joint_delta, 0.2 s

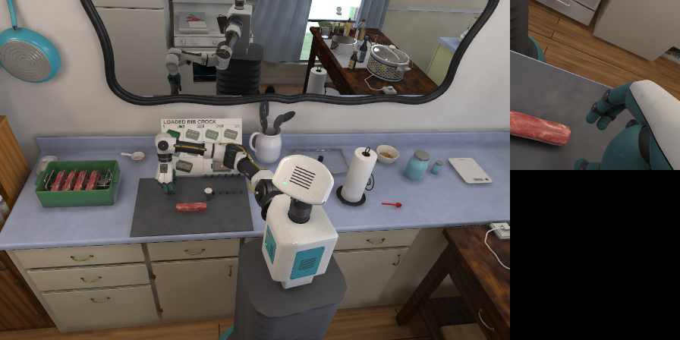R joints 14 74 79 99 -101 -70, 330 -567 153, -20 -13 -97, 37 91 -19, 42, tips 15 18 124, 24 75 125, 6 76 125, -10 40 66, -21 40 59. Torso joints 446. Base. Camera 380 619 1312, -26 -70 -66, -96 28 7

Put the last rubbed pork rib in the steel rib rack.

R465475524479476450499t500500500i500500500m500500500r500500500l500500500 B500500500
